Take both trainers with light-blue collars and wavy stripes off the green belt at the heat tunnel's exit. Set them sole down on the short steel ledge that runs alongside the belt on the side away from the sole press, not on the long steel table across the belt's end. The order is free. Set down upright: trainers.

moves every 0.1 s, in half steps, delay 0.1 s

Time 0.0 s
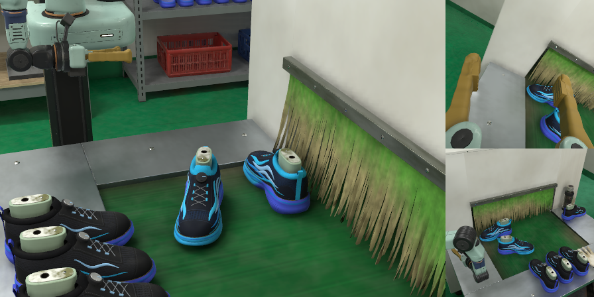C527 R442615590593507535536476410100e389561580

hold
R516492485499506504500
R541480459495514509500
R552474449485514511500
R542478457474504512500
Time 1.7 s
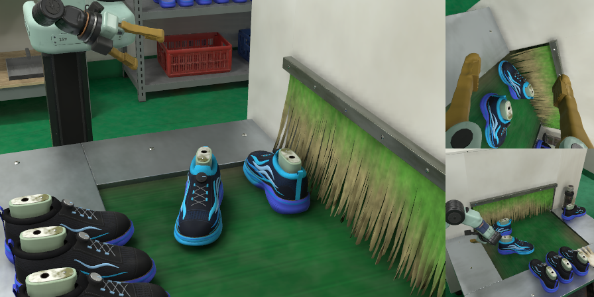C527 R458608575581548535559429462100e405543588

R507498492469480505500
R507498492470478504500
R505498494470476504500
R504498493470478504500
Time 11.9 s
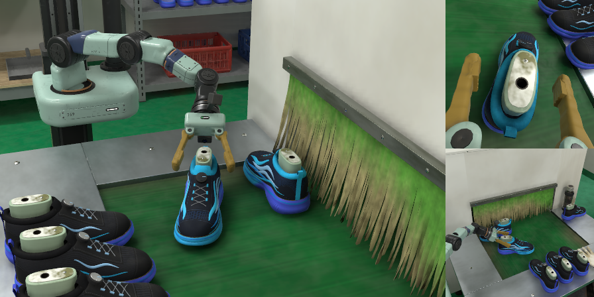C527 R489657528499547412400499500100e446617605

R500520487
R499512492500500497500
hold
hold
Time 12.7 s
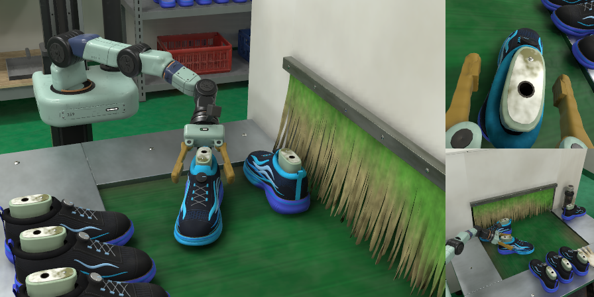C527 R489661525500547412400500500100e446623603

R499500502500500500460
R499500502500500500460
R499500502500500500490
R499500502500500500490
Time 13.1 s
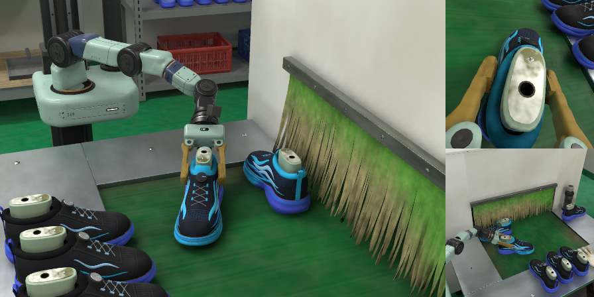C527 R489661525500547412400500500061e446623603

R499496502500500500490
R497478503
R496458505
R495446506
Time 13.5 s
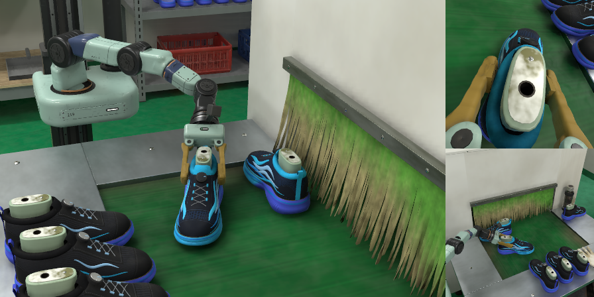C527 R489660525500547412400500500060e446621603

R493448508
R496464505
hold
hold
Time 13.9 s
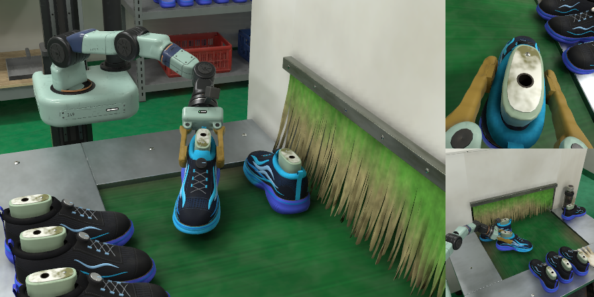C527 R488652526500548412400500500060e445613604

R499496502
hold
hold
hold
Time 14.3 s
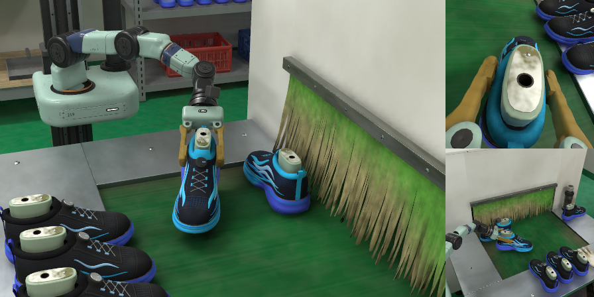C527 R488651526500547412400500500060e445613604

hold
hold
hold
R499494502
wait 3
R482480530497510500500
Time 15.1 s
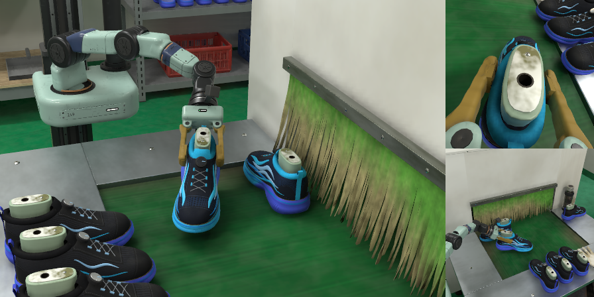C527 R488651526500547412400500500060e445612604

R466464561497522500500
R454462584500528500500
R449472593500530500500
R445482595499530502500
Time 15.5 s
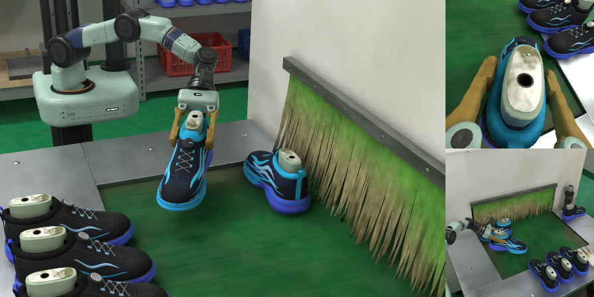C527 R481645539487547413401500515060e444604610

R443488596499528502500
R444494599500526500500
R444494599500524500500
R444494599499522502500
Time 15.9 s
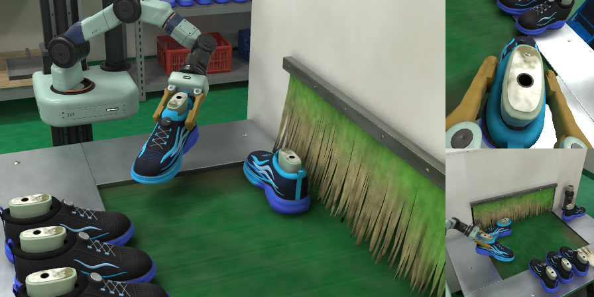C527 R471644557472547416405500531060e442594619

R443496596499522502500
R449504590500518500500
R454514581500514500500
R462530562499510502500
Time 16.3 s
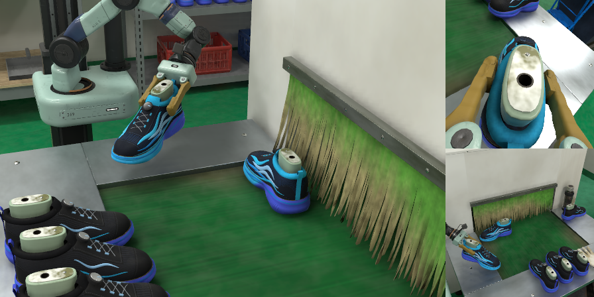C527 R459644579461547421411501545060e439589628

R472542545
R484548528
R491546513
R496538505
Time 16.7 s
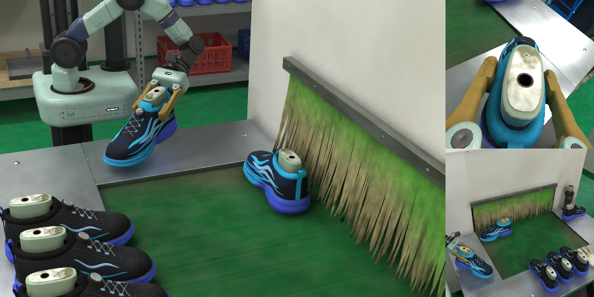C527 R454653587458546422412500548060e441590632

R497526503
R499516502503500500500
R498510499503500500540
hold
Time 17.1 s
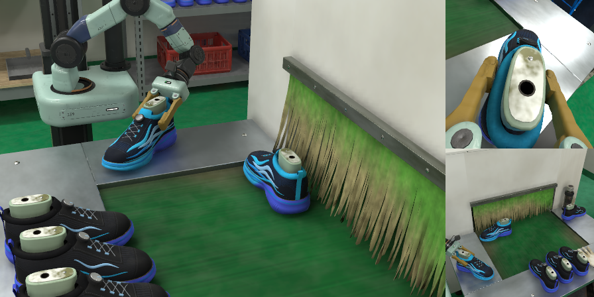C527 R454658588458546422412501548060e444594633

hold
hold
hold
hold
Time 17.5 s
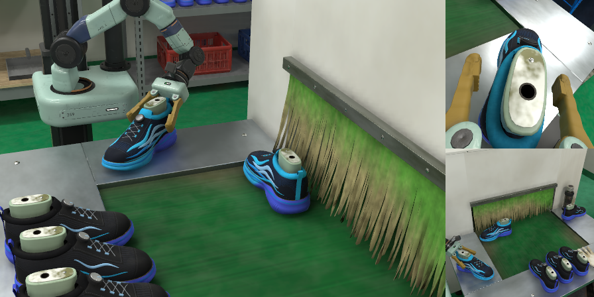C527 R454659588458547422412500548100e444594633

hold
hold
R500462500500498500500
R504424498500496500500
R519410490500488497500
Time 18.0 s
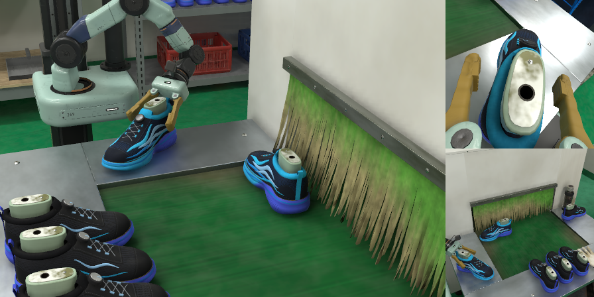C527 R454656588458547422412500547100e442592633

R538416480497480495500
R556438472497472495500
R567466468497466497500
R571486466497462500500
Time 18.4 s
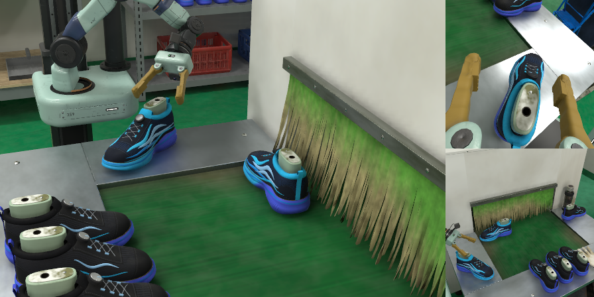C527 R461639584471548417406503535100e435584632

R571498466499462502500
R571502466499462502500
R571504469499462502500
R571506469497460503500
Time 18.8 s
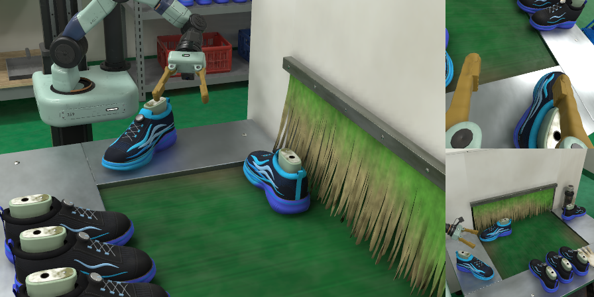C527 R476638577492547412401502510100e436585630

R571506469497460503500
R571508469499460504500
R573510470499460504500
R574516469497462503500
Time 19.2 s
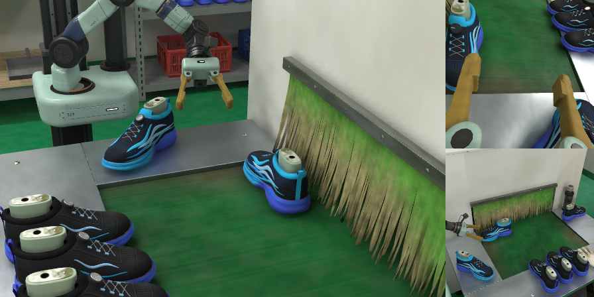C527 R491639570515546413401499483100e438587627

R576518467499462502500
R578522467500460500500
R577524469500462500500
R573526470500466497500
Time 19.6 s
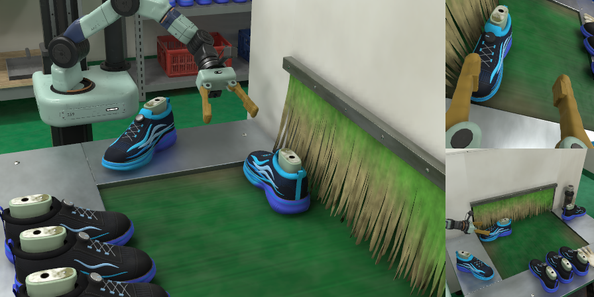C527 R507643564536546419410497458100e441592622

R566524472500470494500
R556520477498474493500
R545516481498478493500
R528508489
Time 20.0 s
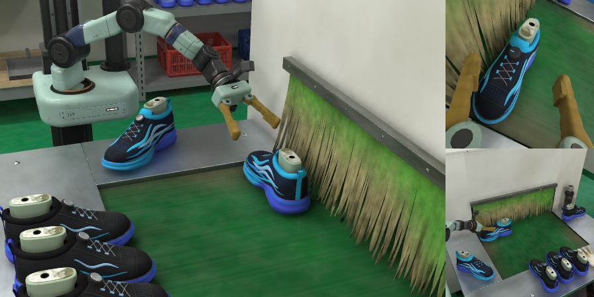C527 R519648558552545427419498441100e445600615

R511502496501494498500
hold
hold
hold
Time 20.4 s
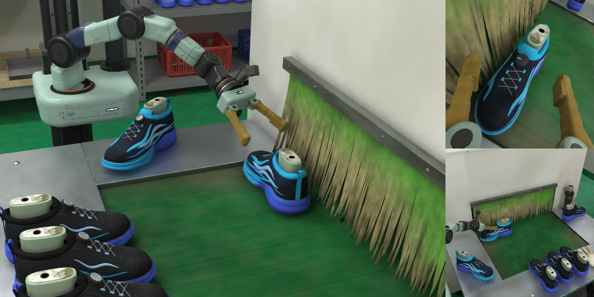C527 R524650556558544432424500435100e446603614

hold
hold
R501502498
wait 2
R500498500
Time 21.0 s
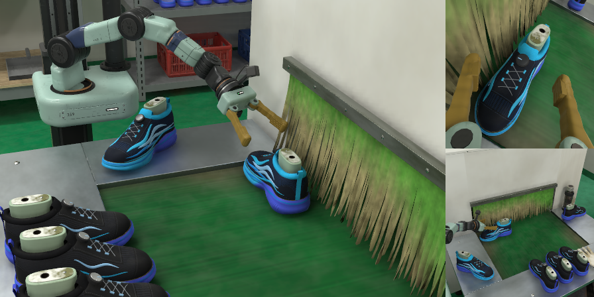C527 R524650556558544432424500435100e446604613

hold
R504508495
R512524484
R518538476500498500500
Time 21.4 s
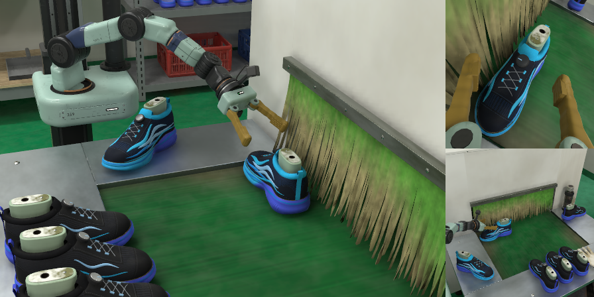C527 R524650556558544432424500435100e446604613

R518542476
R514542481
R512538486
R508532491
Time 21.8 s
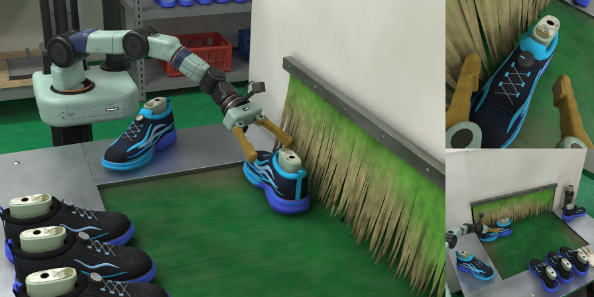C527 R528659551559544432424500435100e449616610

R504528495
R494520498
R480510499502500501500
R470502498505500504500
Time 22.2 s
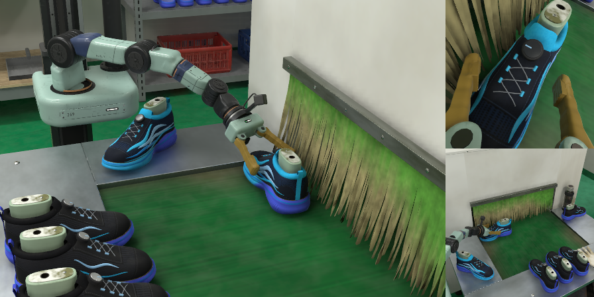C527 R528665550559544432424500434100e449622609

R464500498506500505500
R461500496506500505500
R461500493506500505500
R461502490506500505500
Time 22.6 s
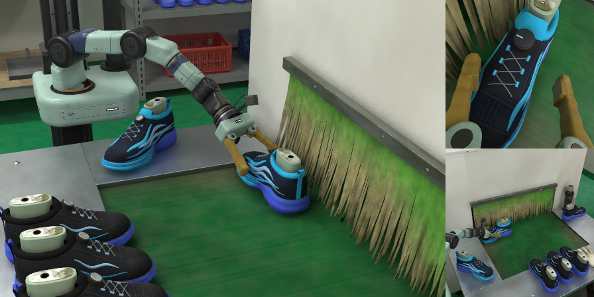C527 R522665550558548434425500434100e447613608

R462502489506500505500
R465502486506502505500
R469502487505502504500
R476502488
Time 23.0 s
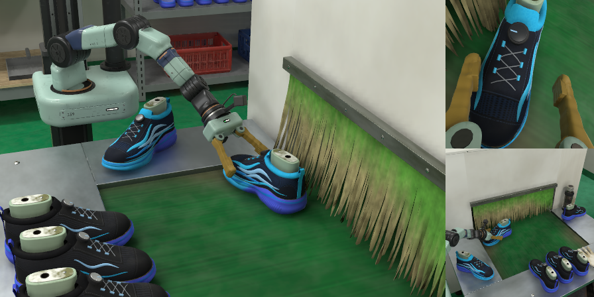C527 R515665548556553437425501434100e444607606

hold
hold
R497502497
hold
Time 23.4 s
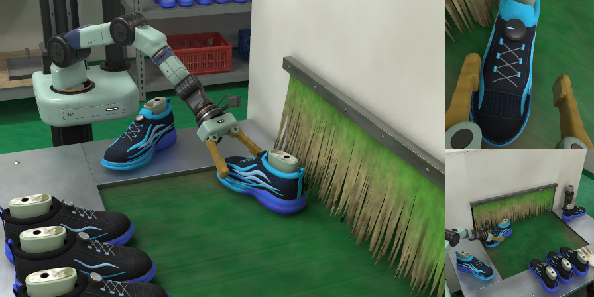C527 R512665547556554437425501434100e443605605

hold
R497502497500500503500
hold
hold
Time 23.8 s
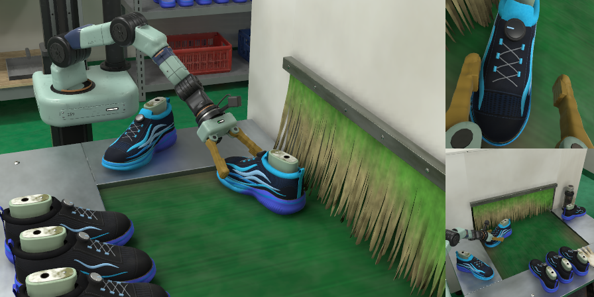C527 R512665547556554437425501434100e443605605

hold
R514498496494500498500
R531496492491498495500
R542496488490496494500
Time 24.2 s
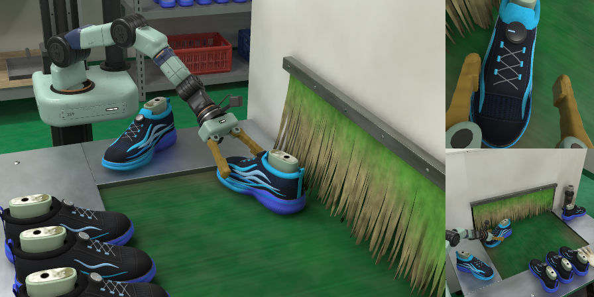C527 R513665546556553437425500434100e443606605

R540494487490494494500
R536494483492496493500
R528496479495496493500
R521500481
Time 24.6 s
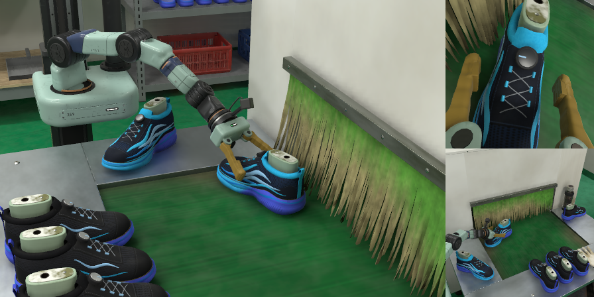C527 R521664543560546435427500432100e446614605

R517500486497498497500
R511498491497498497500
hold
hold
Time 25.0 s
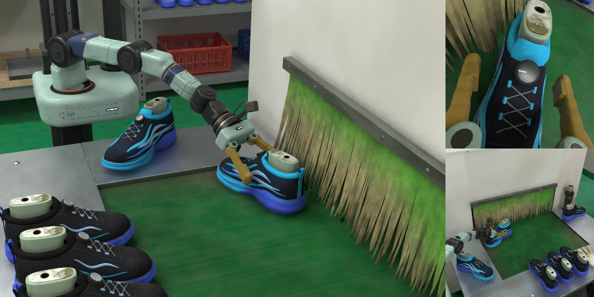C527 R524664540562544435428500431100e446621603

R500500500500500500460
R500500500500500500460
R500500500500500500460
hold
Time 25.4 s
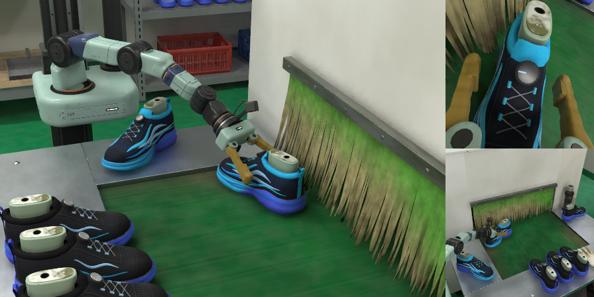C527 R524664540562544435428500431100e446622603

hold
R500500500500500500460
R500500500500500500460
R502500501500500500490
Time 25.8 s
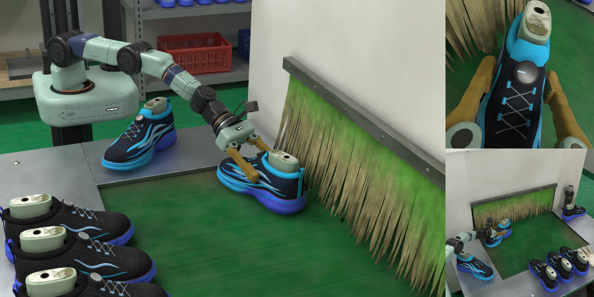C527 R524664540562544435428500431064e446622603

R502500501500500500490
R502500501500500500490
R500496500
R497478503
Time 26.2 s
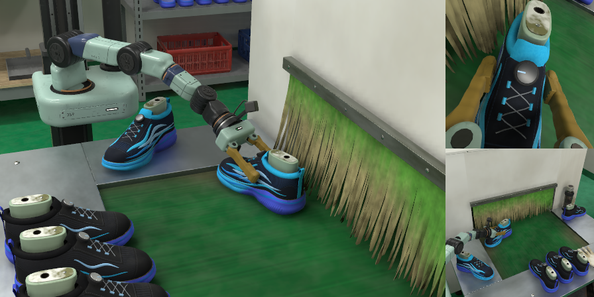C527 R524664540562544435428500431063e446622603

R496458505
R493444505
R492446503
R495464503
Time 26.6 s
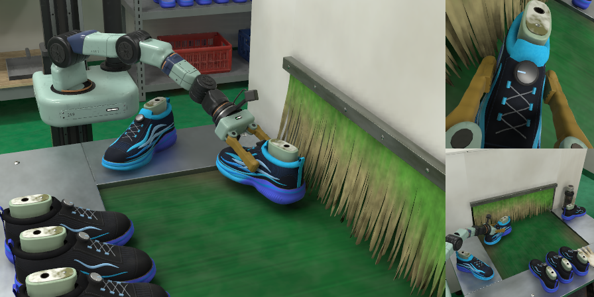C527 R523657541562545435428500431063e445615604

hold
R499494502498500499500
hold
hold
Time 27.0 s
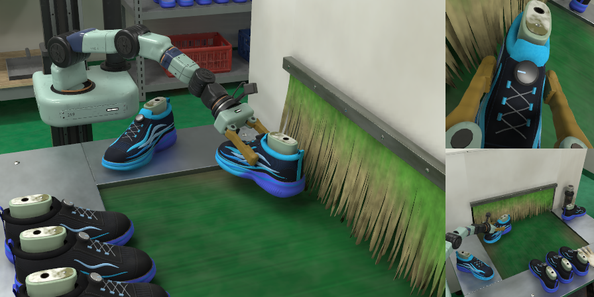C527 R523654541562544435428500431063e445612604

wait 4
R497494500
hold
hold
hold
R498486511502486501500
R496476520503470505500
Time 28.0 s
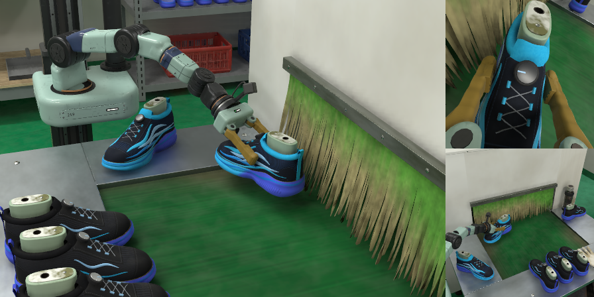C527 R523654541562544435428500431063e445611604

R489470525503464505500
R486470528503464503500
R484472531502464501500
R481474534500464500500
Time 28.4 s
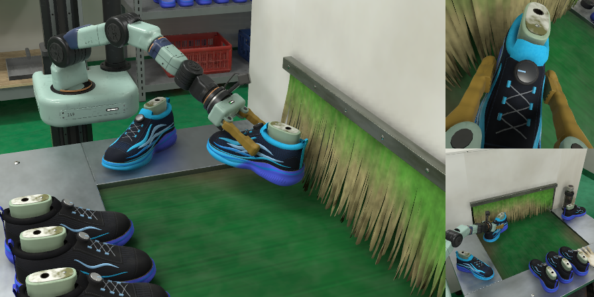C527 R522649546574548453447500415063e439603602

R478474534500464497500
R474478536500464497500
R472484539500462497500
R469488539500462497500
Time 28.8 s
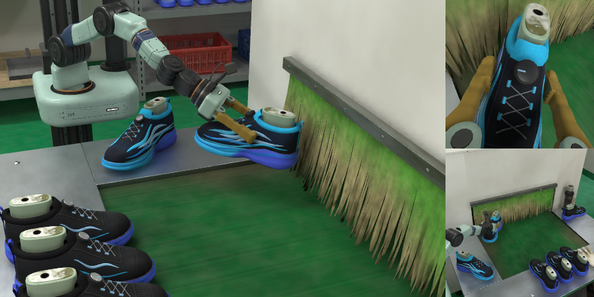C527 R518644553584547474471500404063e433597600

R466492539500464497500
R465494541500464497500
R463498542500464497500
R465500544500462497500
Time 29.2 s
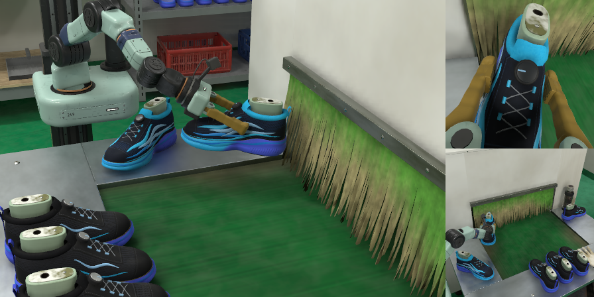C527 R511643561589546498498500400063e428594598

R468500546501462498500
R470500550501462498500
R473500553500464497500
R476502553500462497500
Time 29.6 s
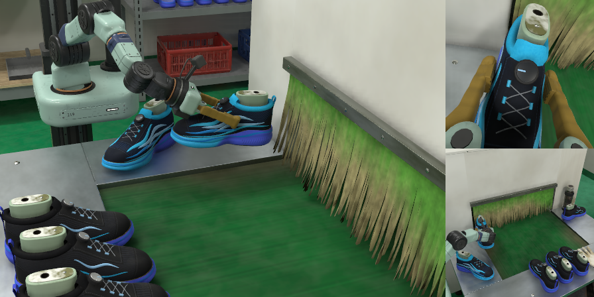C527 R505643569587545519521501402063e426595595

R480502554501462498500
R484500555501462498500
R489500559500464497500
R492502559498464499500
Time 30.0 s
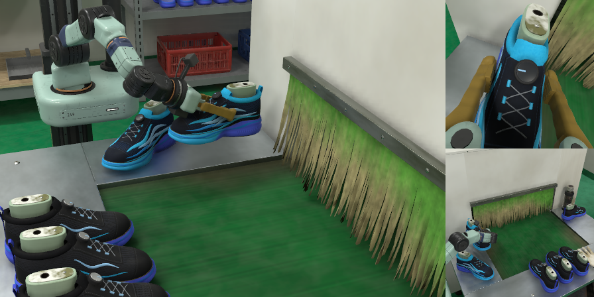C527 R500644582578544545550500413063e427598593

R493510560498462499500
R492520559501462498500
R494534550501468498500
R494544540500476500500
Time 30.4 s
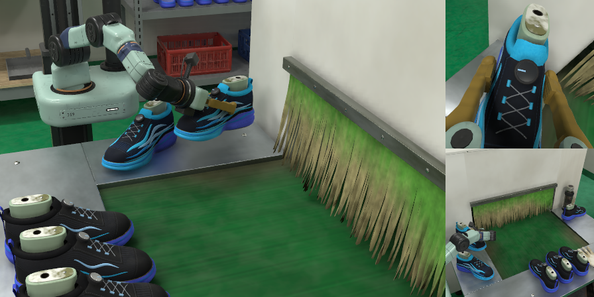C527 R499646593565544562569499428063e431603593

R495546525500484500500
R497542510500492500500
R499534502500496500500
R497526500
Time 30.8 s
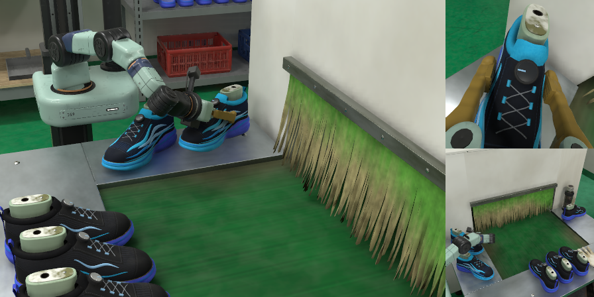C527 R498657600554544572580499440063e435611592

R497514500
R498506499499500502536
R500504500
R500502500499500502500
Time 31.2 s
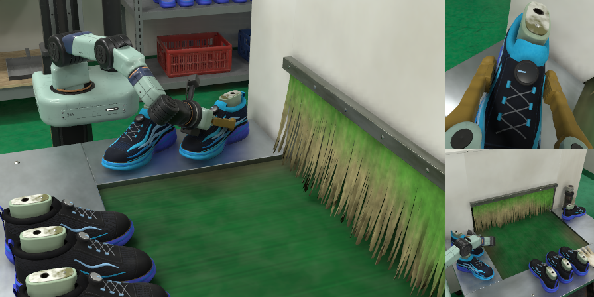C527 R498661600553543573581500441063e435614592

hold
hold
hold
hold
